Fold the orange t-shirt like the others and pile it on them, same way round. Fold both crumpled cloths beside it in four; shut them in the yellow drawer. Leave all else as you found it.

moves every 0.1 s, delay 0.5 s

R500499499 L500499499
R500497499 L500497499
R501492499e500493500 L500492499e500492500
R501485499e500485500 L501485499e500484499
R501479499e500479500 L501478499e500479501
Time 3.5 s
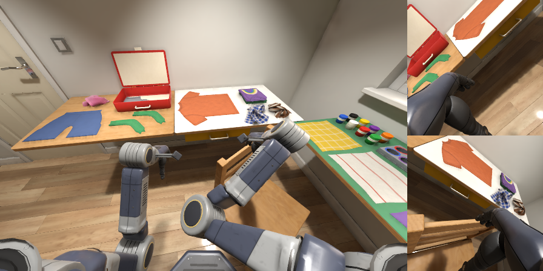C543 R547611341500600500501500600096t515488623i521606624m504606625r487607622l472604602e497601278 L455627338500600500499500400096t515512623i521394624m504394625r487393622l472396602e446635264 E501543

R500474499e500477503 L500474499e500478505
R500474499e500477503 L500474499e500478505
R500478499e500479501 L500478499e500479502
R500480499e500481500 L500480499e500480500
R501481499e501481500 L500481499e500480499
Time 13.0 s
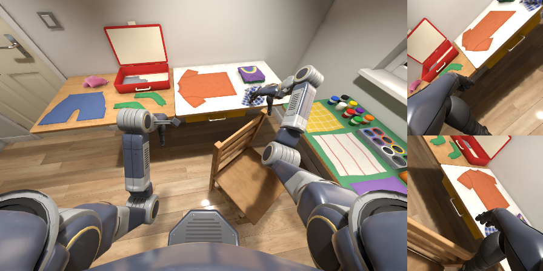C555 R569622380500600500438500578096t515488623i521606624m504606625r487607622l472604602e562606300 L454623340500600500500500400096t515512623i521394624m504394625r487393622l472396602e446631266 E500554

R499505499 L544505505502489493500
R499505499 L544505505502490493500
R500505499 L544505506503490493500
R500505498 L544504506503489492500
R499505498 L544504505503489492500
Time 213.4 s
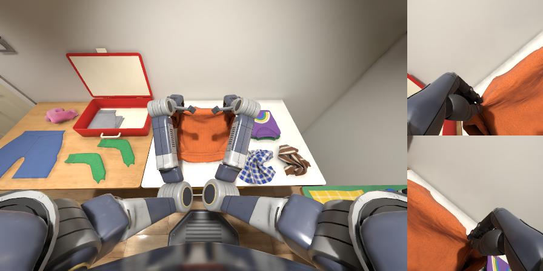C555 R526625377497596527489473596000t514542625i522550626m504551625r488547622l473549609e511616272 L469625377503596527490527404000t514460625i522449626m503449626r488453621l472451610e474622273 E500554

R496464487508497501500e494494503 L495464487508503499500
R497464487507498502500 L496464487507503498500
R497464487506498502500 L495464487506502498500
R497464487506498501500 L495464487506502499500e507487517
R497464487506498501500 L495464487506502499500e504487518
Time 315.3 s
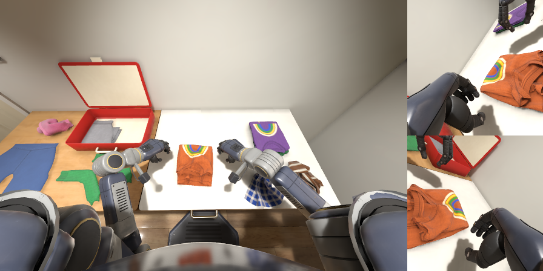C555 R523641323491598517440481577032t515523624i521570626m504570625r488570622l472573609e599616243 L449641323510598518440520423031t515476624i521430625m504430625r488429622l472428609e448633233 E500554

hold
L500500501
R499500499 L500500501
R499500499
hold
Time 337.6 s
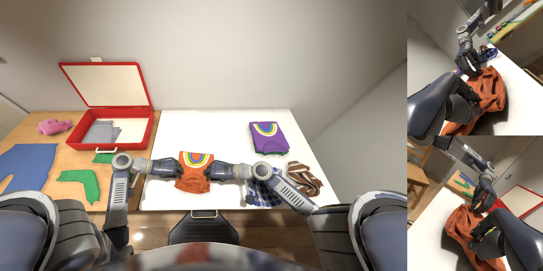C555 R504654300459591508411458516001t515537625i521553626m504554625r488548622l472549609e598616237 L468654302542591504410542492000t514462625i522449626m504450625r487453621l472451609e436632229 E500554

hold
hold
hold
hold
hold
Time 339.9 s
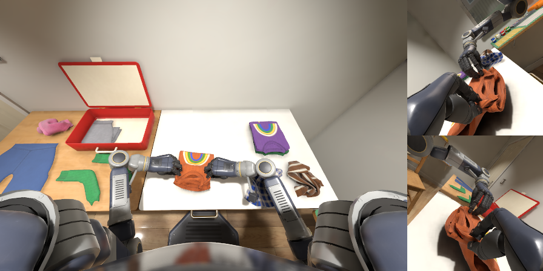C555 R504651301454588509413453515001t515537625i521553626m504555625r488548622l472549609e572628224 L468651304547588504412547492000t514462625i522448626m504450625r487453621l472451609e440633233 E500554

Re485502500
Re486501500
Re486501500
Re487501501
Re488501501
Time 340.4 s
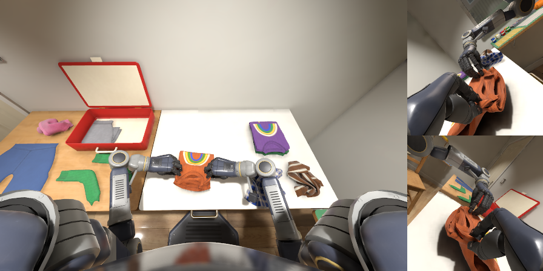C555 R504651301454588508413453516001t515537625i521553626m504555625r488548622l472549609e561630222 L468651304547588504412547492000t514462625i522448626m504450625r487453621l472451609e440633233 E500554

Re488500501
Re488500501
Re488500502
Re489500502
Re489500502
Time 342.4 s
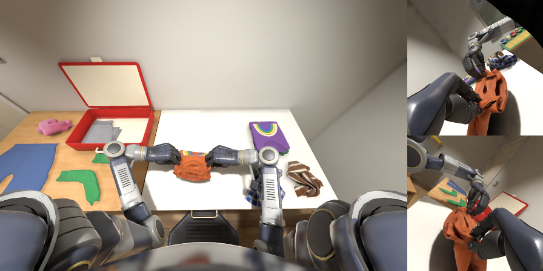C555 R504639311449586510416448517001t515537625i521553626m504555625r488548622l472549609e546633232 L468639313551586507415551488000t514462625i522448626m504449625r487453621l472451609e453634247 E500554

R503484515 L502484514501499498500e500497517
R503484515501500501500 L503484514e500496518
R504484516501499502500 L503484515500499499500e501495519
R504484516 L504484515501499498500e500495518
R504484516500500501500 L504484514e497496515
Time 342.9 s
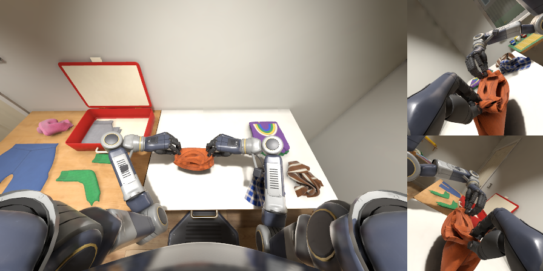C555 R505630319446584512418445518001t515538625i522553626m504555625r488548622l472549609e551634242 L469631321554584510418555484000t514462625i522448626m504449625r487453621l472451609e454633255 E500554

R504485515501500502500 L503485514500499499500e495496514
R504486515501499502500 L503486514500499499500e494496513
R504487515 L504486514501499498500e494496512
R505487514500499501500 L505487513e494496511
R507488513 L506488512501499499500e493497510
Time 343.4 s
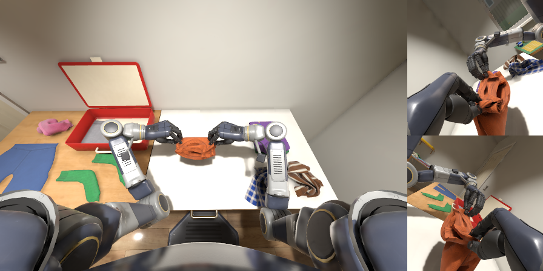C555 R507622328444582511419443517001t515538625i522553626m504555625r488548622l472549609e557633254 L471622330556582511420557484000t514462625i522448626m504449625r487453621l472451609e454630265 E500554

R509489513501500501500 L508489512e493497508
R511489513501500502500 L510489512500499498500e497496508
R512489512500499502500 L512489511500499498500
R513490512500499501500 L514490510501499499500
R515490512501499501500 L514491510501499499500
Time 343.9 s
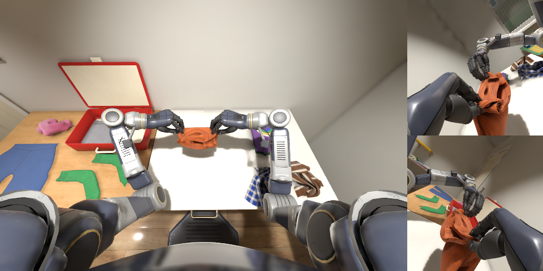C555 R510615337442581511421441515001t515538625i522553626m504555625r488548622l472549609e561630265 L473615338558581512421559483000t514462625i522448626m504449625r487453621l472451609e451628272 E500554

R515491511 L514491509501499499500
R510494506 L510493506500499499500
R504497501500500500500
hold
hold
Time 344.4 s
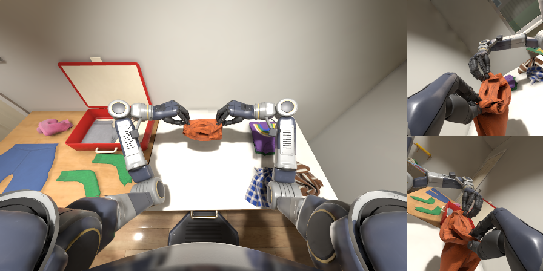C555 R515610343440579510422439514001t515538625i522553626m504555625r488548622l472549609e565626274 L478610344559580514423561482000t514462625i522448626m504449625r487453621l472451609e450626276 E500554

R499500499
hold
hold
R499500499
hold
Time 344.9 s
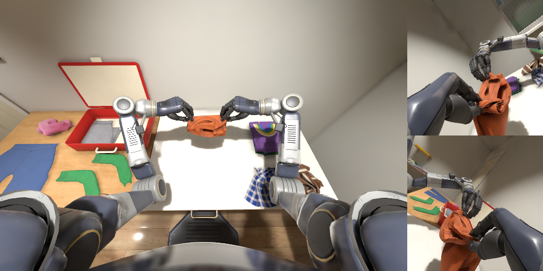C555 R520607347439579510422438513001t515538625i522553626m504555625r488548622l472549609e567624277 L483607347560579514423562481000t514462625i522448626m504449625r487453621l472451609e451625278 E500554

hold
hold
hold
hold
hold
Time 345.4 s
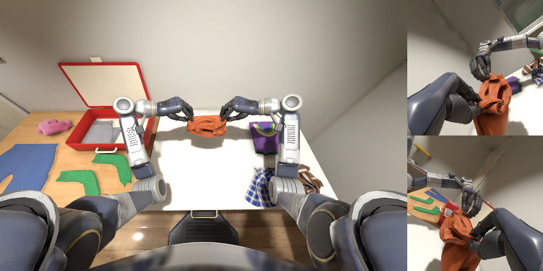C555 R519607347439579510422438513001t515538625i522553626m504555625r488548622l472549609e567624277 L483607347560579514424562481000t514462625i522448626m504449625r487453621l472451609e451625278 E500554

hold
hold
hold
hold
hold
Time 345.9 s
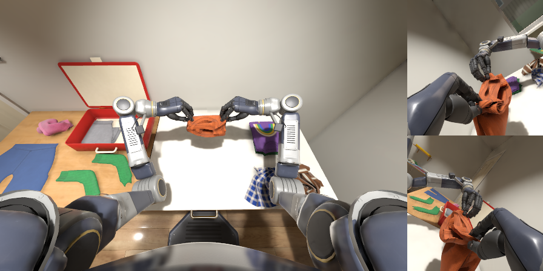C555 R519607347439579510422438513001t515538625i522553626m504555625r488548622l472549609e567624277 L483607347560579514423562481000t514462625i522448626m504449625r487453621l472451609e451625278 E500554

hold
B500498500
B501490500
B502479500
B504467500
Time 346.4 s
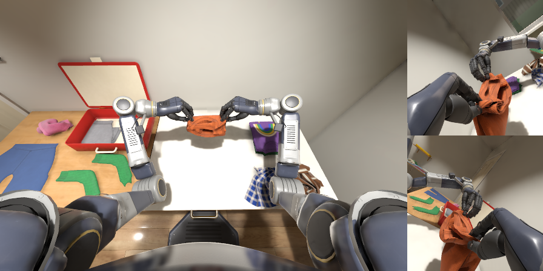C555 R519607347439579510422438513001t515538625i522553626m504555625r488548622l472549609e567624277 L483607347560579514423562481000t514462625i522448626m504449625r487453621l472451609e451625278 E500554

B505457500
B505449500
B506443500
R500499498 B506439500
B506438500
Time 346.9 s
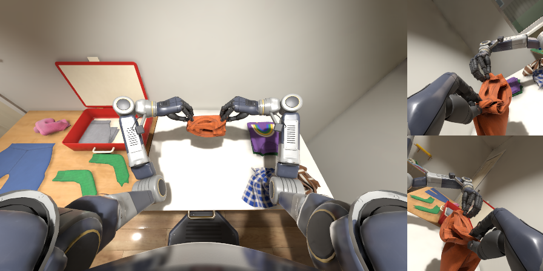C555 R520607347440579510422439513001t515538625i522553626m504555625r488548622l472549609e567624277 L483607347560578514424562481000t514462625i522448626m504449625r487453621l472451609e451625278 E500554

B506438500
B507440500
B506445500
B505452500
B504460500
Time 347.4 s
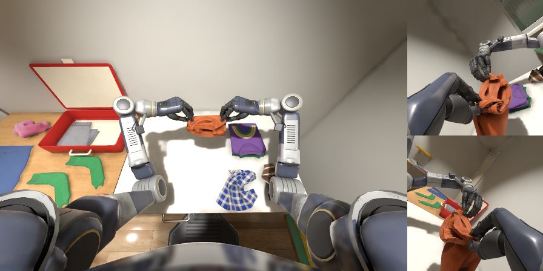C555 R519607347439579510422439513001t515538625i522553626m504555625r488548622l472549609e564624277 L483607347560579514424562481000t514462625i522448626m504449625r487453621l472451609e447625278 E500554

B503470500
B502482500
B501493500
hold
hold
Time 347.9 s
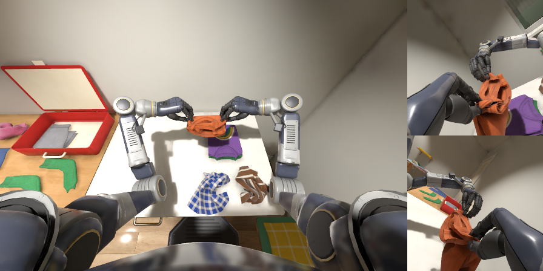C555 R519608347439579510423438513001t515538625i522553626m504555625r488548622l472549609e564624277 L482607347560579514423561481000t514462625i522448626m504449625r487453621l472451609e447625278 E500554

hold
hold
hold
hold
hold
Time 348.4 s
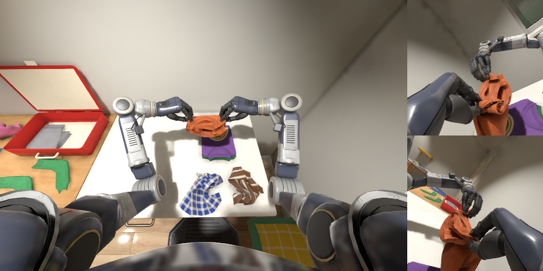C555 R519607347439579510422439513001t515538625i522553626m504555625r488548622l472549609e567624277 L482607347560579514424562481000t514462625i522448626m504449625r487453621l472451609e451625278 E500554

hold
hold
hold
hold
hold
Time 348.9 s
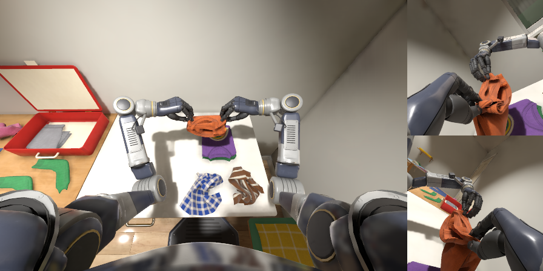C555 R519607347439579510422438513001t515538625i522553626m504555625r488548622l472549609e567624277 L483607347560579514423562481000t514462625i522448626m504449625r487453621l472451609e451625278 E500554

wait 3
R507499507 L507500507
R513500515 L513500515
R516500518 L515500517
R515501516 L515501516
R513500515 L513501515
R512500514 L511501514
R510501513 L510501513
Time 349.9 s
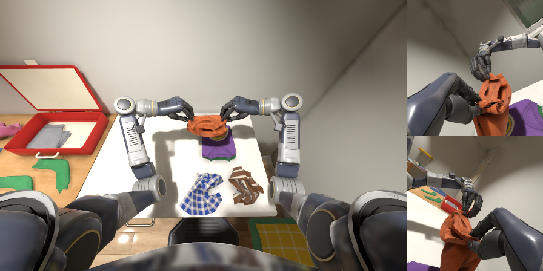C555 R521607348439579510422438513001t515538625i522553626m504555625r488548622l472549609e568623278 L484607348560579514424562481000t514462625i522448626m504449625r487453621l472451609e451625279 E500554

R509502513 L510502513
R508503512 L508503512
R507503512 L507503512
R506505511 L506505511
R506507511 L505507511
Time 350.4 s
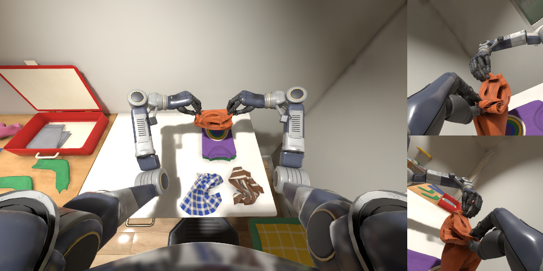C555 R528608358439579510422438513001t515538625i522553626m504555626r488548622l472549609e571618285 L491608357560579514423562481000t514462625i522448626m504449625r487453621l472451609e453621284 E500554

R505509511 L504509510
R504511510 L504512509
R503512507 L503512507
R502511504 L502511504
R501509501 L500508502
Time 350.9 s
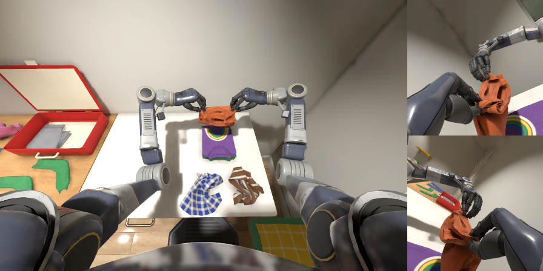C555 R533610365439579510422438513001t515538625i522553626m504555626r488548622l472549609e573613290 L496610365560579514423562481000t514462625i522448626m504449625r487453621l472451609e454619288 E500554

R500507499 L499507499
R499506498 L499506498
R499506498 L500506498
R499505497 L500505498
R499504497 L499504497
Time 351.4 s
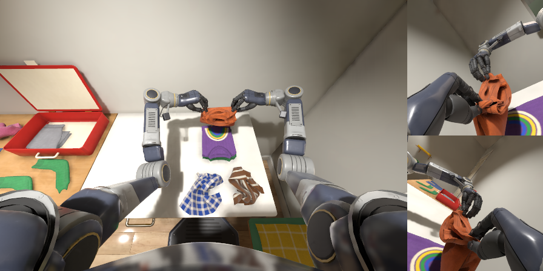C555 R535617370439579510422438513001t515538625i522553626m504555626r488548622l472549609e573610292 L498617370560579514423562481000t514462625i522448626m504449625r487453621l472451609e454617289 E500554

L499502497
R500500498
hold
hold
hold
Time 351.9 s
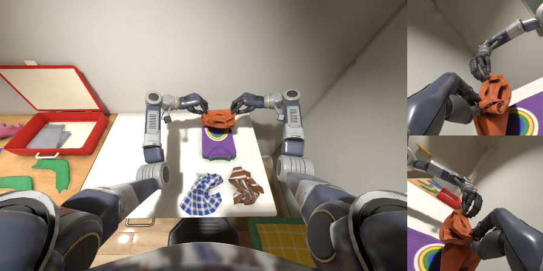C555 R535621370439579510422438513001t515538625i522553626m504555626r488548622l472549609e573611291 L498621370560579514423562481000t514462625i522448626m504449625r487453621l472451609e454618288 E500554

hold
R499498499
R499497498
hold
hold
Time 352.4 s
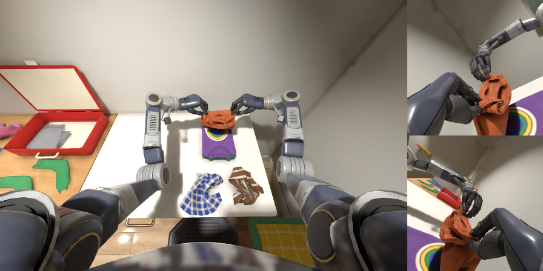C555 R535621369439579510422438513001t515538625i522553626m504555625r488548622l472549609e573612291 L498621369560579514423562481000t514462625i522448626m504449625r487453621l472451609e454619288 E500554

L499499499
hold
hold
L499499498
R500499499
R501499498500498500500 L500499494500498500500
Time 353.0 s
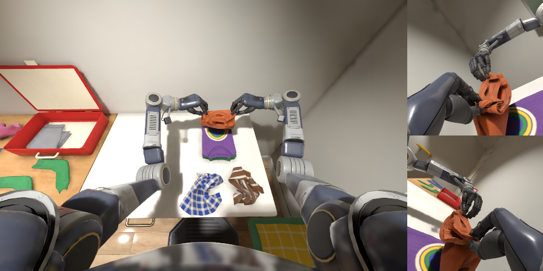C555 R535621369439579511422438513001t515538625i522553626m504555626r488548622l472549609e573612291 L498621369560579514423562481000t514462625i522448626m504449625r487453621l472451609e454619288 E500554

R501499498500495500500 L502499489500496500500
R501499497500494500500 L502500487501494500500
R501499497500494500500 L501500488501494500500
R500499497501494500500 L501500490500494500500
R500500497500495500500 L501500492500495500500
R500502497500497499500 L500502494500497500500
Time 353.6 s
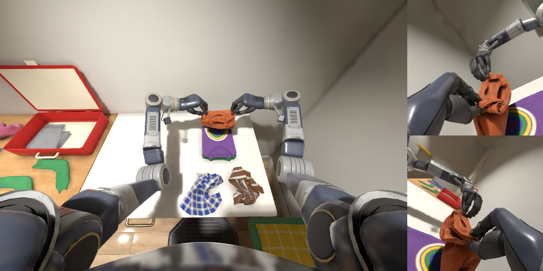C555 R536621369439579510422438513001t515538625i522553626m504555625r488548622l472549609e573611291 L498621368560579515424562480000t514462625i522448626m504449625r487453621l472451609e454619287 E500554

R499504497t505539479 L500503495
R499506496 L499505496
R499507495 L499507496
R499507493 L499508494
R499506491 L499506492500501500500
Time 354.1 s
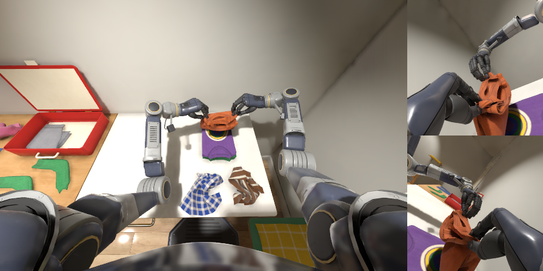C555 R536621368438579503422438504001t515538625i522553626m504555625r488548622l472549609e574607296 L499621363557579522426561473000t513462625i522448626m504449625r487453621l472451609e455625277 E500554

R500506489500501500500 L499505490
R500505487 L499506489500501500500
R499505486500501500500 L499506489
R499506487500501500500 L499506489500502499500
R499506488500501500500 L499507490
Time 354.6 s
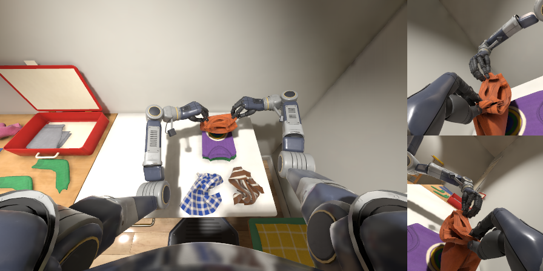C555 R536625366439579503421439503001t515538625i522553626m504555625r488548622l472549609e573609294 L499625361557579522426561472000t513462625i522448626m504449625r487453621l472451609e455627274 E500554

R499506490500501500500 L499507492500501500500
R499506490500501500500 L499506492500502500500
R499506490500502500500 L499506492
R499506491 L498506493500501500500
R498506491500501500500 L499506493500501500500
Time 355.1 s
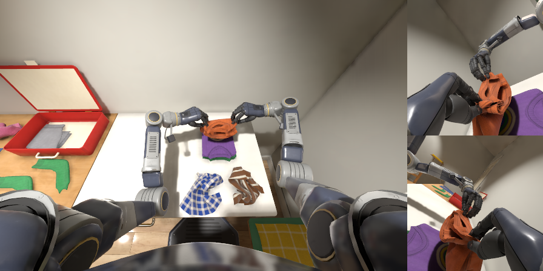C555 R536628360439579504421439504001t515538625i522553626m504555625r488548622l472549609e572615288 L499628356558579521426562474000t513462625i522448626m504449625r487453621l472451609e454629270 E500554

R498506492500501500500e501505491 L499506494500502500500
R499506492500501500500 L499506494
R500503495500501500500
L499501498
hold
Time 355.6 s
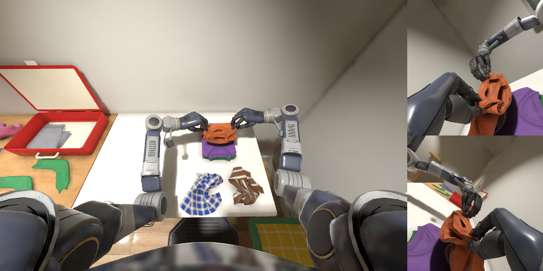C555 R536632356439579506421439507001t515538625i522553626m504555626r488548622l472549609e571620282 L499632352559579520425562475000t513462625i522448626m504449625r487453621l472451609e453630266 E500554

R499500499
hold
hold
hold
hold
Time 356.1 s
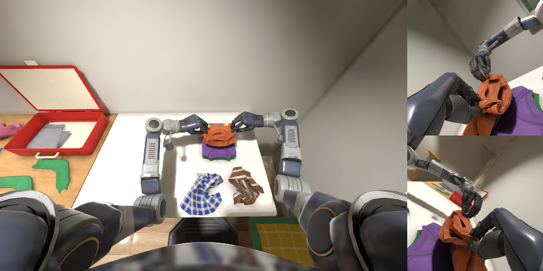C555 R535635353439579507421439508001t515538625i522553626m504555626r488548622l472549609e571622278 L499635350559579518425562477000t514462625i522448626m504449625r487453621l472451609e452631265 E500554

R500499499
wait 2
R499502495 L500502496500501500500
R499506492500501500500 L500506493
R500507490 L499507492500501500500
R500507491500501500500 L499507493
R499507491500501500500 L499507493500501500500
R499507492500501500500 L500507493500502500500
R500507492500501500500 L500507494
R500507492500501500500 L499507494500501500500
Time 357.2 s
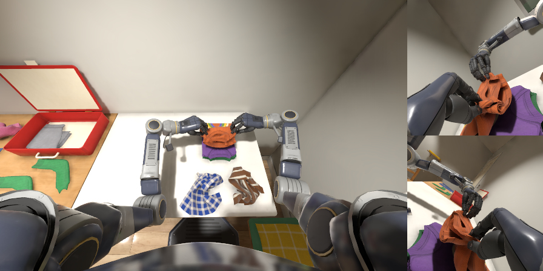C555 R535636351439579507421439509001t515538625i522553626m504555626r488547622l472549609e570623276 L499636349559579518425562477000t514462625i522448626m504449625r487453621l472451609e452631264 E500554

R500507492500501500500 L499507494500501500500
R499507493500501500500 L500507494500501500500
R499506493500501500500 L500507494500501500500
R500506493500501500500 L500507495
R500507494 L499507495500501500500
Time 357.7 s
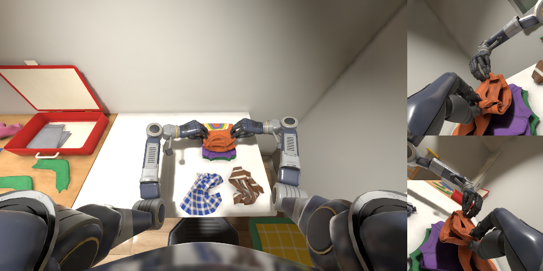C555 R535640347439579508422439510001t515538625i522553626m504555626r488548622l472549609e569626271 L498640346559579516424562479000t514462625i522448626m504449625r487453621l472451609e451632261 E500554

R499507494500501500500 L499507495
R499507494 L500507495500501500500
R500507495 L500506495
R500507496 L500506496
R500507496500501500500 L499507496
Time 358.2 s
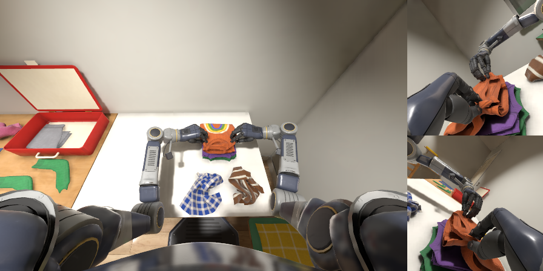C555 R535644344439579509422439512001t515538625i522553626m504555626r488548622l472549609e567628267 L498644343560579515424561480000t514462625i522448626m504449625r487453621l472451609e451632259 E500554

R500507496 L499508496
R499506496 L500507496
R499507496 L500507497
R500507497 L500507497
R500504498
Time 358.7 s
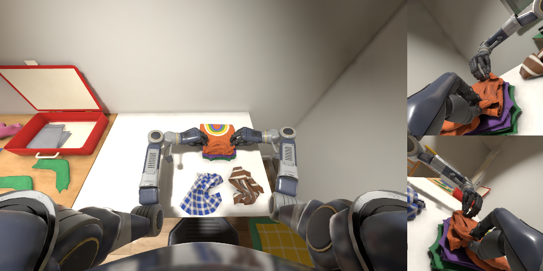C555 R535649341439579510422439513001t515538625i522553626m504555626r488548622l472549609e566629265 L498649341560579515423561481000t514462625i522448626m504449625r487453621l472451609e450633257 E500554

hold
hold
hold
hold
L500501499
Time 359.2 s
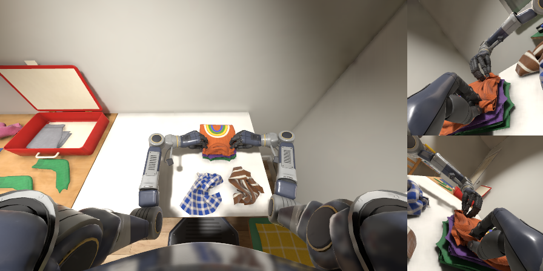C555 R536653340439579510422438513001t515538625i522553626m504555626r488548622l472549609e565630263 L498653340560579515423562481000t514462625i522448626m504449625r487453621l472451609e450633255 E500554

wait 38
R500498500t505538480i497476489 L500500499t506463481i497523489
R500497500t503525488i498487494m500496497r499506500l499506501 L499499499t504475488i498512494m501502497r499494501l499494501
R501497500t501502497i499504498m500507499r499513500l499514502 L498498499t502499498i499493500m500489500r500486501l499486501
R502497500t500487500i500515499m500512499r499524502l500520501 L498497499t501514500i500483499m500482501r499479501l500479500
R503496500t501483500i500517500m500514500r500517500l501516500 L497497499t502517501i500483499m500483501r500482500
R503496499t501482501i500515499r501510499l501509499 L497496499t501517501i500485499r501489499
R503497499t500493501i500506500m500504501l501505499 L496496499t500507500i500495500l501496499
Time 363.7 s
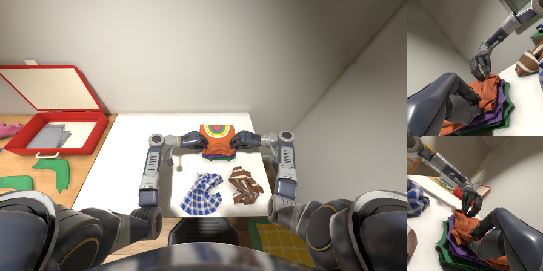C555 R536652340439579510422439513001t515538625i521553627m504555626r488548622l472549609e565630263 L498652340560579515423562481000t514462625i522448626m504449625r487453621l472451609e450633255 E500554

R503497499t500499500i500500499 L495497499t500501500m500499500
R504497499i500498500 L495497499
R504497499 L495497499i500501500
R505498499t500501500 L494498499
R505498499 L494498499
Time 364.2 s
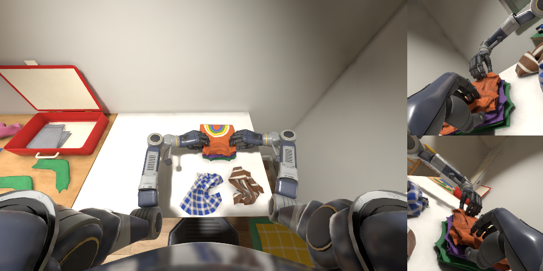C555 R537651340439579510422439513033t515522624i521571625m504570625r487570622l472570610e565630263 L497651339560579514423561481032t515477624i521429625m504430626r487430622l472429609e450633255 E500554

R506498500 L494498498
R508498499 L492498498
R509498499 L490499497
R510499498 L489499497
R511499498 L488498496
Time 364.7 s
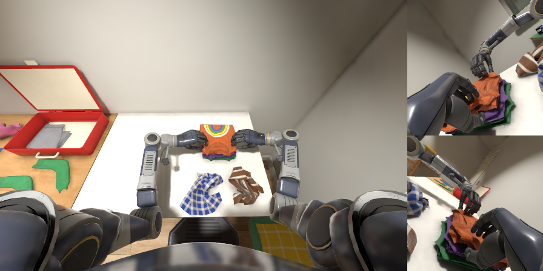C555 R539650340439579510422438513031t515523624i521570625m504570626r488570622l473573609e566629264 L494650339560579514423561481032t515477624i521430625m504429626r488430621l473428609e449633255 E500554

R512497498 L488497495
R511495497500500498500 L488496495500500502500
R510492497500500496500 L488493495499500504500
R511488496499500495500 L488488495499500504500
R511484495499500495500 L488484494499501504500
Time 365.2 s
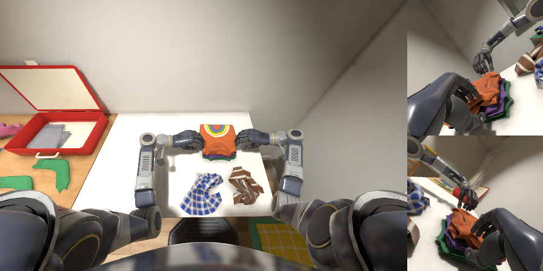C555 R544649340439579510422438513031t515524624i521570625m504570626r488570622l473573609e568629265 L489649338560579515423561481032t515477624i521430625m504429626r488430621l473428609e449633255 E500554

R511481495499500496500 L488481493499501505500
R510481494499499496500 L489481492499500504500
R506487496 L493488495
R502495498500500499500
L500499499500500500500
